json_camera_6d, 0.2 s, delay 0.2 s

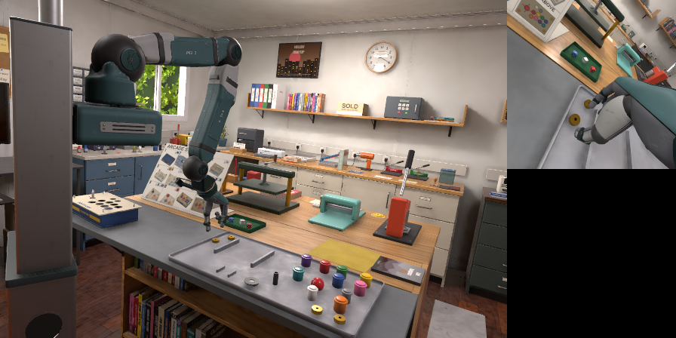R -128 190 1124, -9 98 16, 66 -7 75, 29, tips 15 17 124, 15 78 125, 7 43 74. Base. Camera 452, 9 -98 -16
{"arm": {"position": [-0.128, 0.190, 1.124], "rotation": [-0.747, -0.176, 0.641, 0.658, -0.065, 0.750], "gripper": 0.029, "thumb": [0.015, 0.017, 0.124], "index": [0.015, 0.078, 0.125], "middle": [0.007, 0.043, 0.074]}, "base": [0.000, 0.000, 0.000]}

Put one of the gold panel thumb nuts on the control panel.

{"arm": {"position": [-0.128, 0.193, 1.124], "rotation": [-0.747, -0.176, 0.641, 0.658, -0.065, 0.750], "gripper": 0.000, "thumb": [0.016, 0.043, 0.118], "index": [0.018, 0.052, 0.119], "middle": [0.007, 0.043, 0.071]}, "base": [0.000, 0.000, 0.000]}
